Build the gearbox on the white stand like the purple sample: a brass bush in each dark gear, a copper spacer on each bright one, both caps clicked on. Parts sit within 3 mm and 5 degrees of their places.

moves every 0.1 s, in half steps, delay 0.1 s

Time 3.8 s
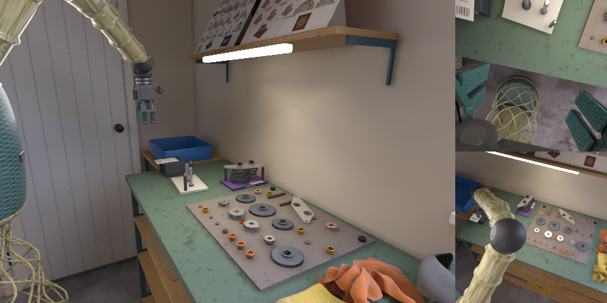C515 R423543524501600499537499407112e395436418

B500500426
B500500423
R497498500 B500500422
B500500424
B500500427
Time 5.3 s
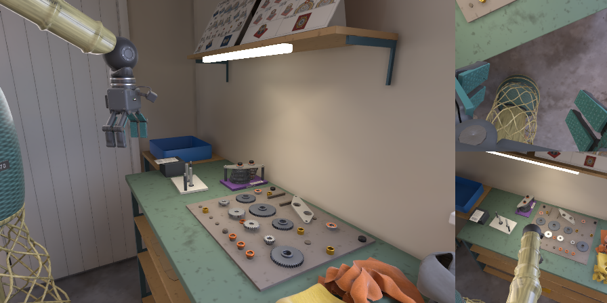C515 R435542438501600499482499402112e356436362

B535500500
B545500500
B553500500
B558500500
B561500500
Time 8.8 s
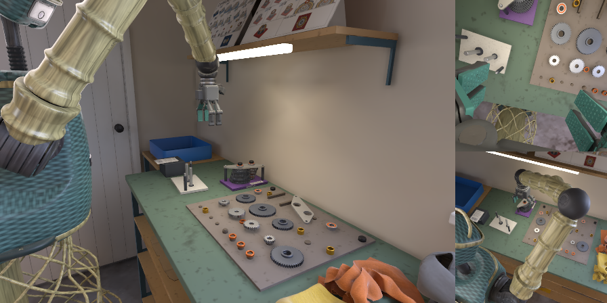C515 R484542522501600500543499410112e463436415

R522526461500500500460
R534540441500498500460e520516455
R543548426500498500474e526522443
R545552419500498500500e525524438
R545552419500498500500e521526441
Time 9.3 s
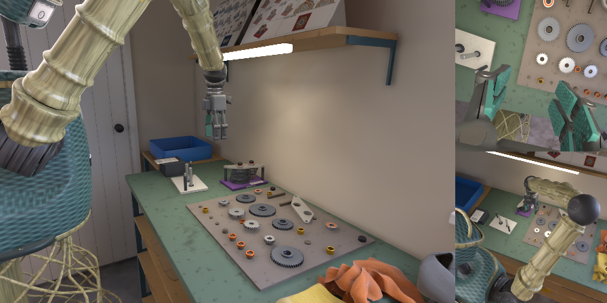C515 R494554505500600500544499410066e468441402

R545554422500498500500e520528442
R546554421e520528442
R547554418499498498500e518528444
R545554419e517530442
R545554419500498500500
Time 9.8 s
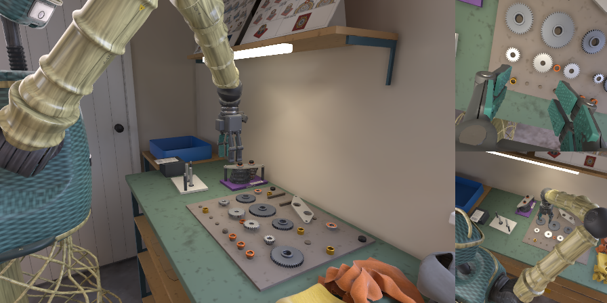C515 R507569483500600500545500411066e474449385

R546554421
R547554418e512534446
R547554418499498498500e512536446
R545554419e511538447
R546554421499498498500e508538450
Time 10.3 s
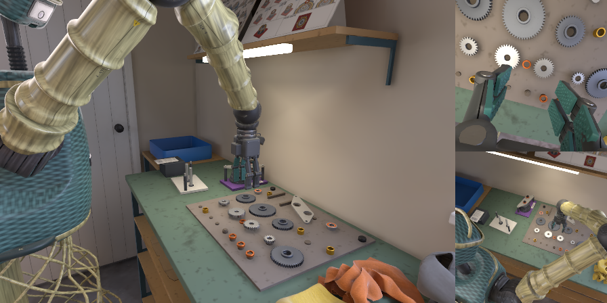C515 R520584460500600500547500412066e478460369

R545552422e508538452
R541548427500498500500
R535540438
R528534452
R519522469e503518482
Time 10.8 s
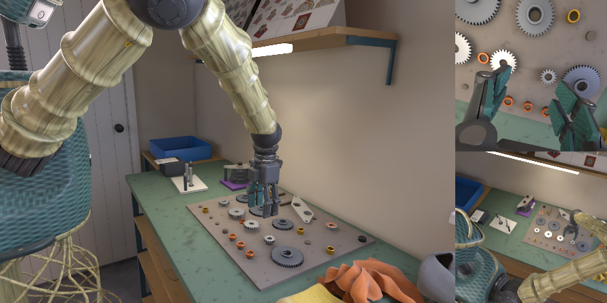C515 R530597442499600501548501412066e479469358

R512512480
R505504491
hold
hold
R498498501
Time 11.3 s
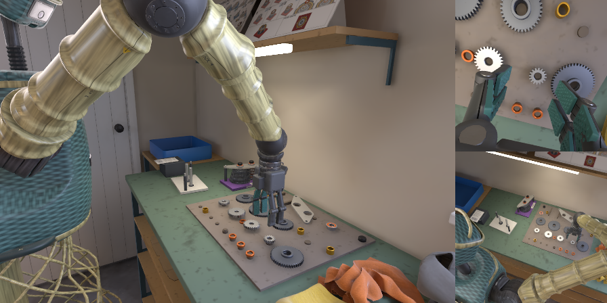C515 R532599439500600500548500412066e480471356

hold
hold
hold
hold
R503514497499498498480
R508532491
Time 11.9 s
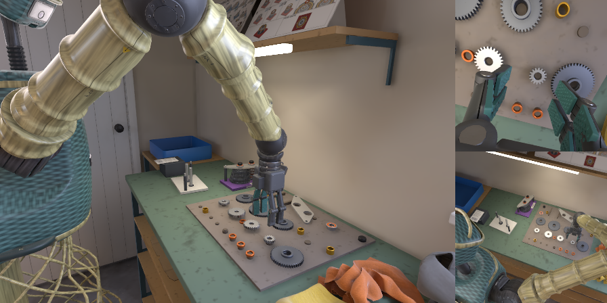C515 R532599439500600500548500413066e480471357

R510542490500500500500
R508544491e517526502
R503542495
R500540497
R500532500
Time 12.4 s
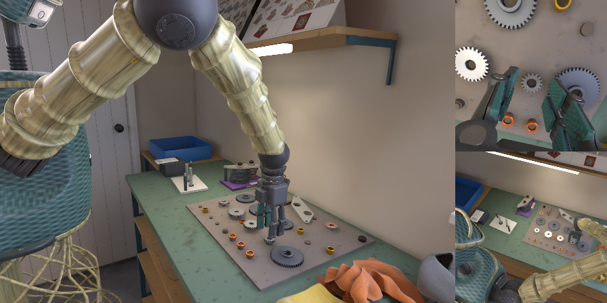C515 R534609436500600500549500413046e484476358

R498524501
R500514500
R500506500
hold
hold
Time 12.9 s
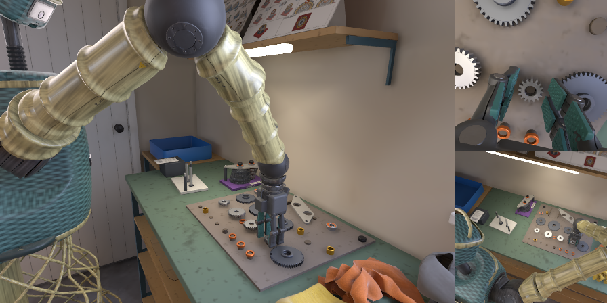C515 R534615436500600500549500413046e486478361

R498500501500500500460
R498500501500500500460
R498500501500500500460
R500498500500500500473
hold
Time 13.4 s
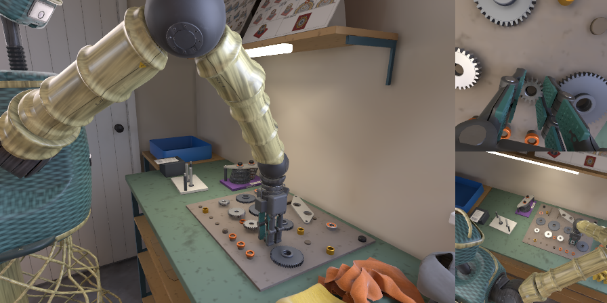C515 R534615436500600500549500413027e486478361

hold
hold
R498482501e493498488
R497462503
R490446513
R480442529500498500500
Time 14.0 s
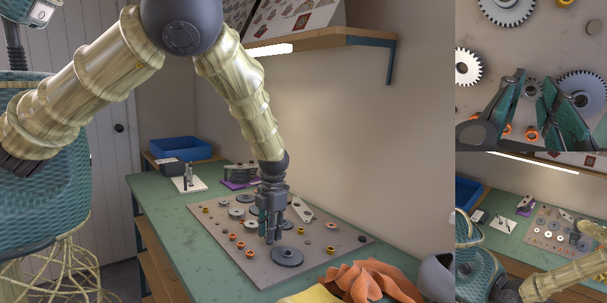C515 R534610437500600500549500413027e483475359

R466452553500488500500e494474521
R452468573498478501500e504478536
R446476583500472500500e509480549
R443478585500468500500e509482549
R442478587500466500500e509484552
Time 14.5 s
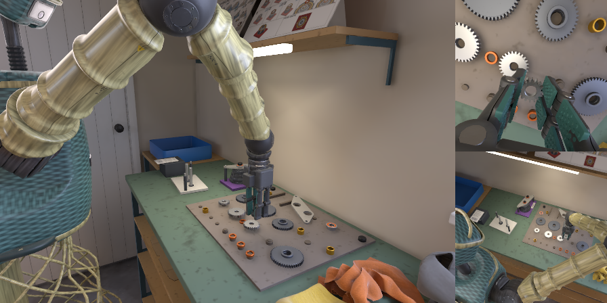C515 R523600454501600500563499423027e483468369

R442478587501466502500e509486555
R443478588501466502500e510486556
R443478588503466500500e510488559
R443478588503466500500e508488561
R442478587501466502500e508492563
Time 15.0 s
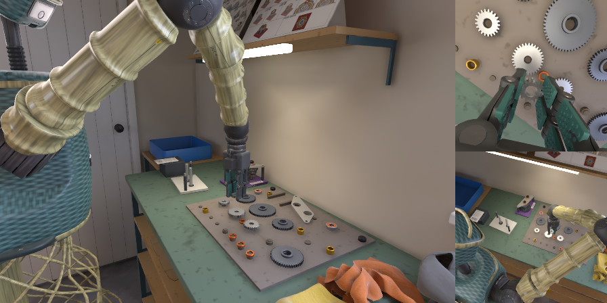C515 R507594478501600500585499447027e486463386

R442480587501466502500e506494565
R442480587500466500500e505494566
R442480587500466500500e505496569
R443480588501466502500e505498569
R443482588503468500500e503500570
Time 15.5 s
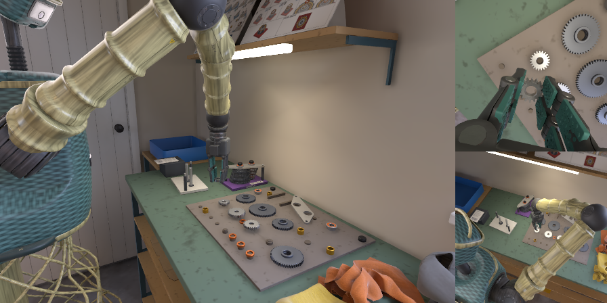C515 R491588502501600499597499477027e486461406

R443488585503468500500e503504573
R442492587501466502500e501508577
R443494588501466502500e499510578
R443498588500466500500e498514582
R442498587502466499500e496514581
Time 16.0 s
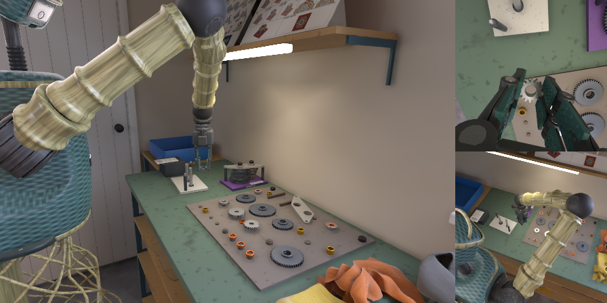C515 R475586526500600500600500509027e486463428

R445498584503468500500e495516576
R448498579501470502500e494518572
R456500567501476502500e494518562
R466500553502480499500e492512548
R477500535502486499500
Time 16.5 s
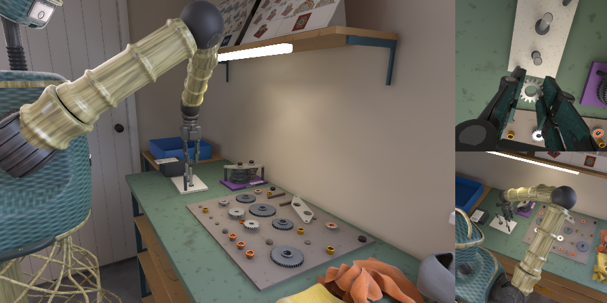C515 R461586547500600500593500536027e484467447

R484500521503492500500
R493500511501496502500
hold
hold
hold
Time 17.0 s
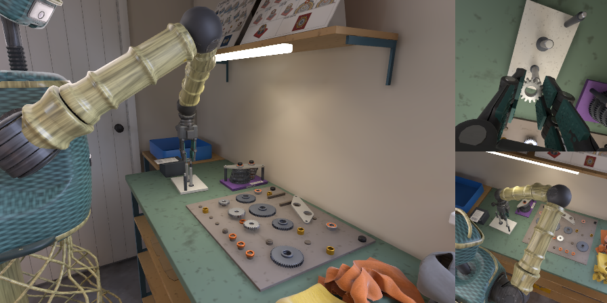C515 R458586551500600500591500541027e484469449

R505516503
R511534507500502500500
R511534507
R508522504
R503510500
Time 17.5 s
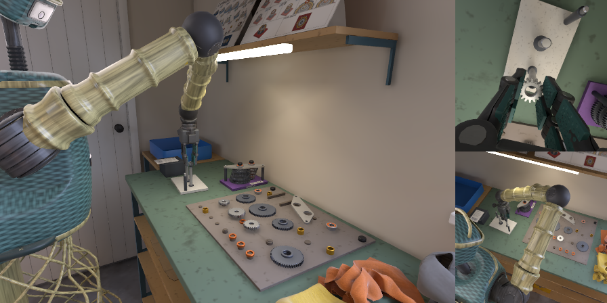C515 R460592552500600500591500541027e485472452

hold
R498500501
hold
hold
hold
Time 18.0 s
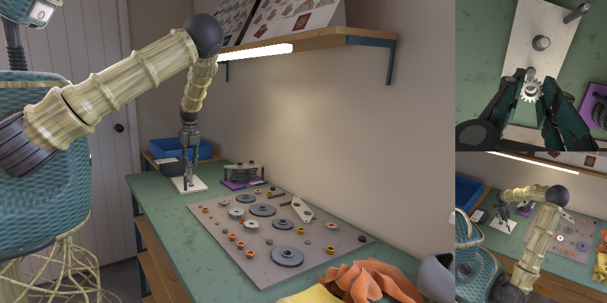C515 R460593552500600500591500540027e485472453

R498504501e503506503
R497508503e504508505
R498510501e501506504
R500508500e500502503
R499506498e500502503
R498508501e501504504
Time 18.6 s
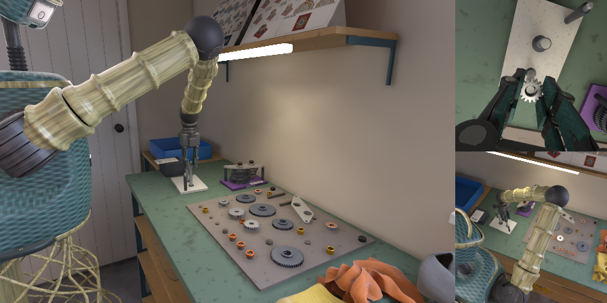C515 R460595552500600500591500540027e485473453

Re501504504
R498502501
hold
hold
R498522501
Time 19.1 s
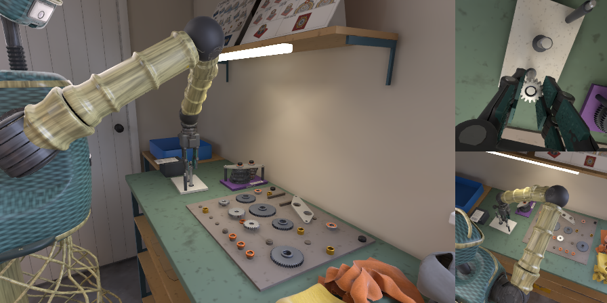C515 R460596552500600500591500541027e485473454

R498548501e507524518
R498564501e509534524
R498568501e507536525
R498562501e506532523
R498548501e504526520
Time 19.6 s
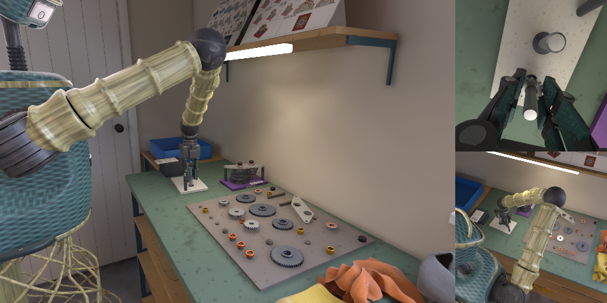C515 R460611552500600500591500541027e487481460

R498532501e503516513
R498518501e501510507
Re500504503
R498502501
hold
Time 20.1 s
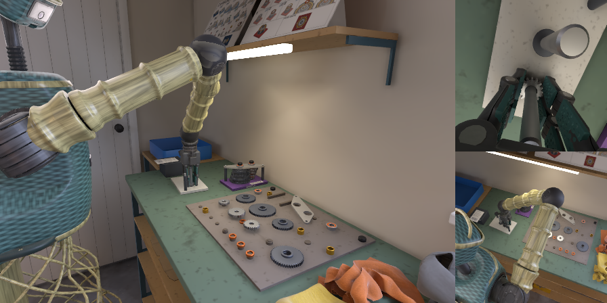C515 R460616552500600500591500541027e487484462

hold
R498502501500500500516
hold
hold
hold
R502486499
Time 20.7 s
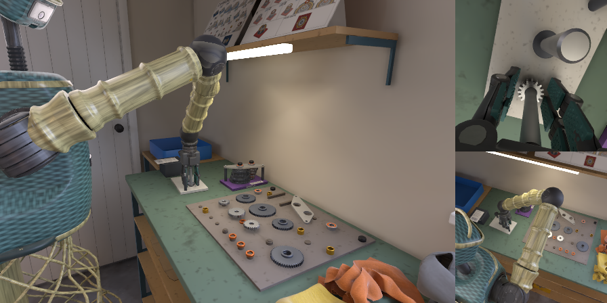C515 R460616553500600500591500541043e487484462

R502464499e499482483
R500436500e497468471
R499412498e492456465
R499406498e491454464
R499414498e491460466
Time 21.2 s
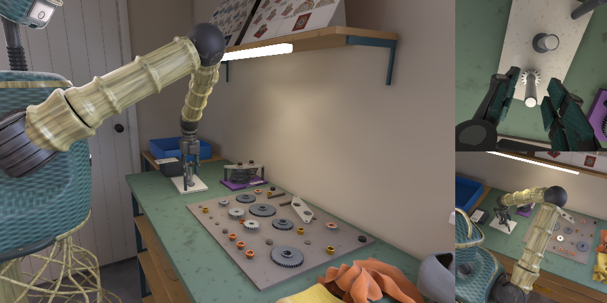C515 R460598552500600500591500541043e485474455

R507436486500500500494e497468461
R516460463e505478452
R526482437e512484436
R534496415e517488419
R538502404e519492410
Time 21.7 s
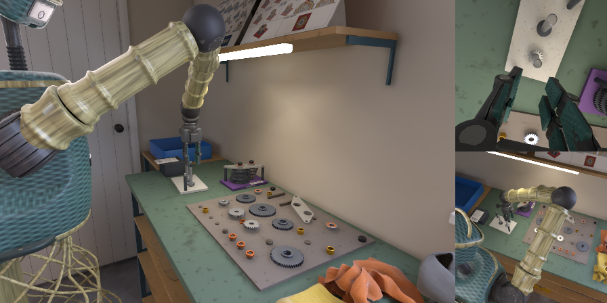C515 R465588539500600501591499540037e487468438

R538504401e518496405
R541504402e514498403
R541504402e510500401
R540506400e505502402
R540508400e504506401
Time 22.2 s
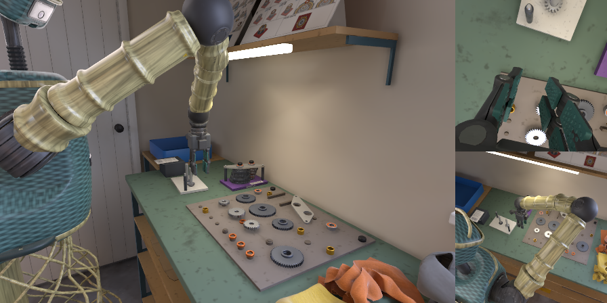C515 R476589512500600501591500541037e491467411

R541510402e501510401
R541516402e498514403
R540520400e495516403
R539520403e493520403
R539520403e488522404
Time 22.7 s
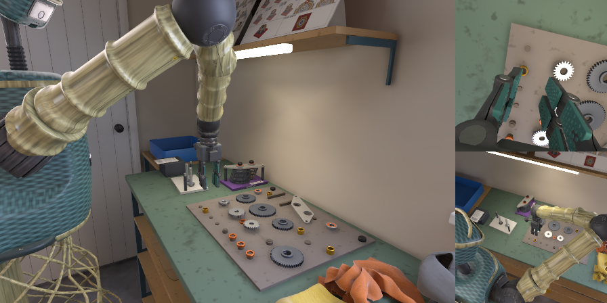C515 R487594485500600501591500541037e490472383

R539522403e485526406
R539520403499500498500e481528407
R541520405e477530405
R539520406e475532409
R539520409e473534413
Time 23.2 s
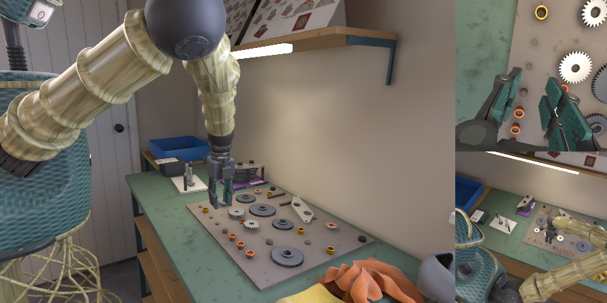C515 R498600458500600501591500541037e485480355

R535518420e473532426
R528516433e476526442
R522510451e481518458
R515506467e487512472
R508504481e493506485
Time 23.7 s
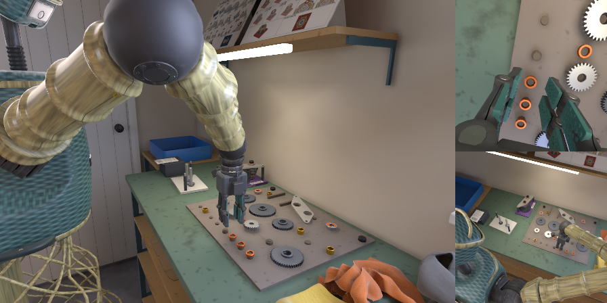C515 R505604441500600501591500541037e479488339

Re497500497
hold
hold
R500498503
hold
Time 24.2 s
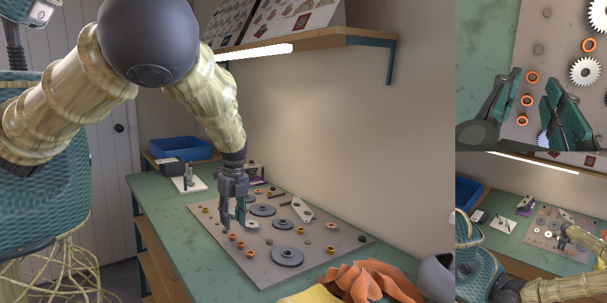C515 R506604440500600500591500541037e478488339

hold
R500500503
hold
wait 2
R498516504
R499532506
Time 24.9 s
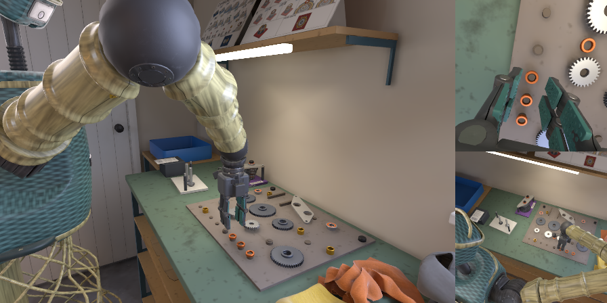C515 R506604441500600500591500541037e478488339

R499540506e518514516
R500540503e517516514
R498534501e513510513
R498524501e509510508
R498514501e505508503
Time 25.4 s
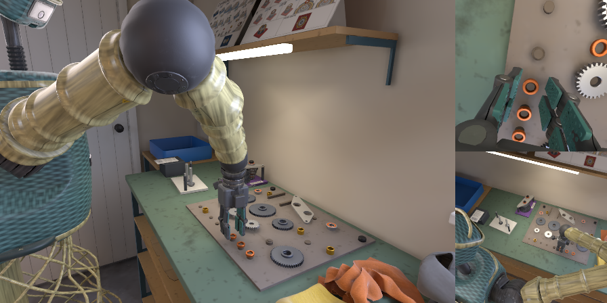C515 R506614442500600500591500541037e483491344

R500506500e502504499
Re500502500
hold
R498498501499500498463
hold
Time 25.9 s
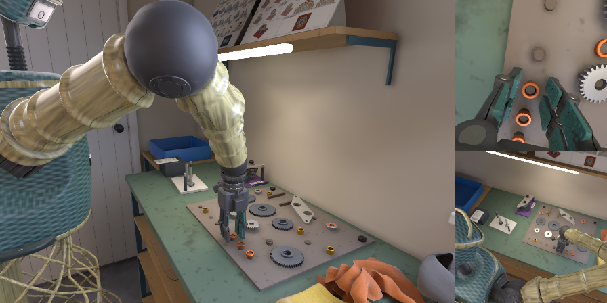C515 R506616442500600500591500541037e484491344

hold
hold
hold
hold
R500482500
R500464503
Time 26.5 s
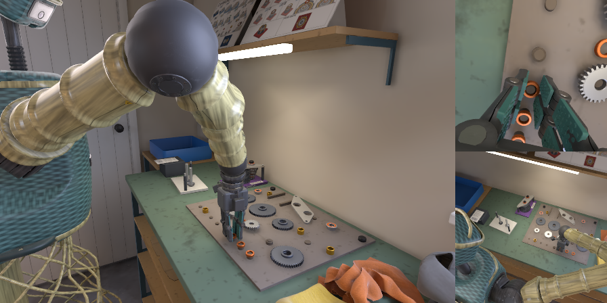C515 R506615442500600500591500541020e483490344

R493448516e489482496
R485442533
R476452559
R468466581e524462571
R462474593e529466582
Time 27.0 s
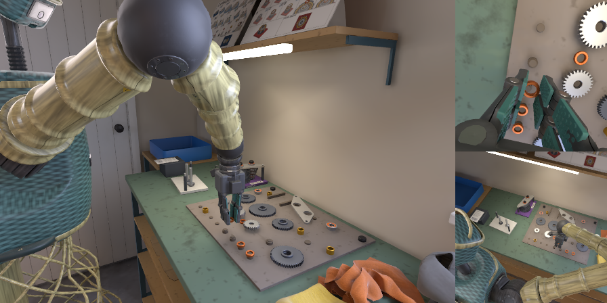C515 R502602451501600500591499541020e484482352

R461476594e525468588
R461476594e522470590
R459476595e519472590
R459476598e518474594
R461476597e513476595
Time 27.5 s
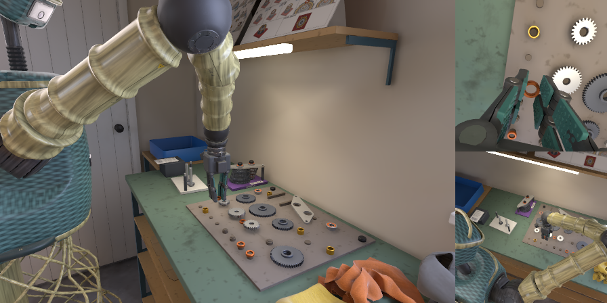C515 R491596477501600499591499541020e490473378

R461478597e509478593
R461478597e506482593
R461480597501500502500
R462482596
R461486597e498492592
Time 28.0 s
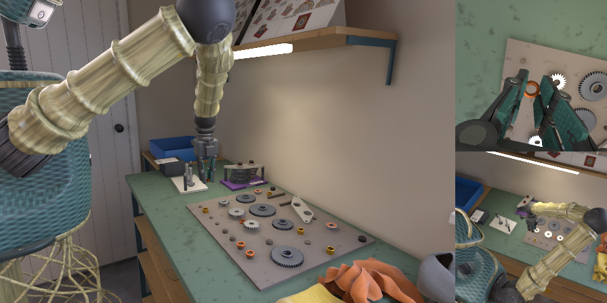C515 R480590504501600499591500541020e490467406

R459490598e498500592
R461496597e495502595
R462498599e492502594
R461498597e489506594
R461500594e485508590
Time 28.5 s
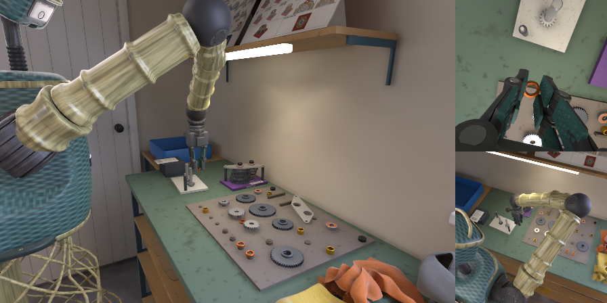C515 R469588530501600499591500541020e488468433

R464500586e483508581
R470502574e486510568
R477508557
R485516541
R491520523
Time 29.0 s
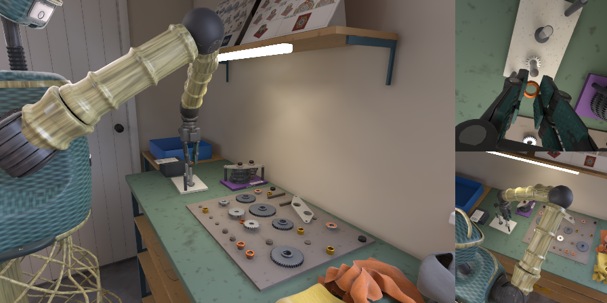C515 R461589550501600499591500541020e485470449

R496520508
R500512500501500502500
hold
hold
hold
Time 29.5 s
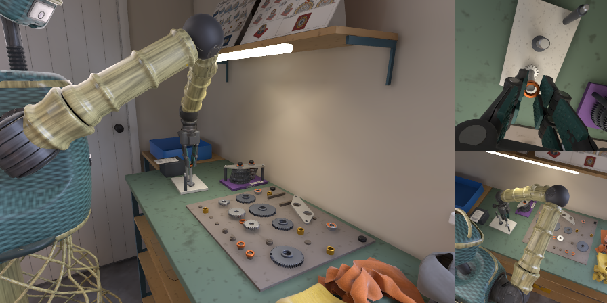C515 R460593553500600500591500541020e485472453

hold
hold
R500500497
hold
hold
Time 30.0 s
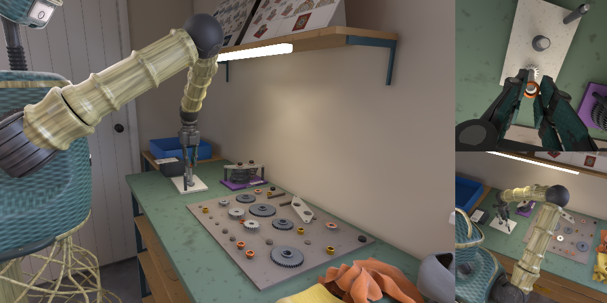C515 R460593552500600500591500541020e485472453

hold
R498504501
R498510501
R500510500
R500508500
R499506498
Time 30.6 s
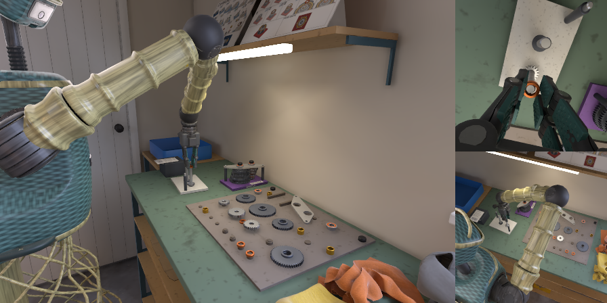C515 R460595552500600500591500541020e485473454

R499508498
hold
hold
hold
R498520501e506514508
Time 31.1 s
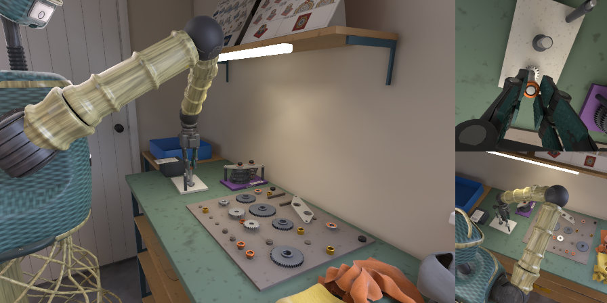C515 R460596552500600500591500541020e485473454

R498544501e508524516
R501560502e508530522
R498562501e508532522
R498554501e505528519
R498544501e503520516
